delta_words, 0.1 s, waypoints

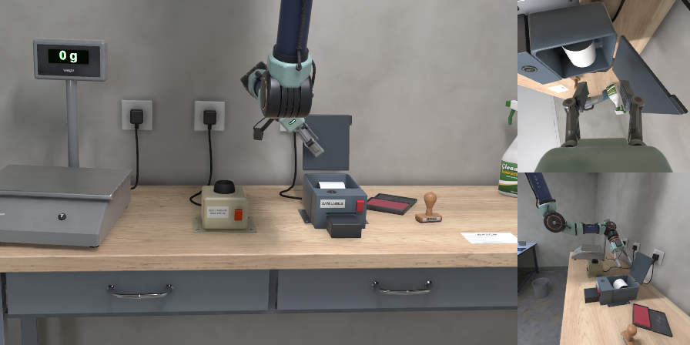R 156 436 1968, 62 72 30, -16 -26 95, 54. Base. Camera 610, 1 25 97, 100 -3 0

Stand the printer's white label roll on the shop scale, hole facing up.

R right 19 down 33 near 12 tipnear 8 cw 2 open 24 B500501500
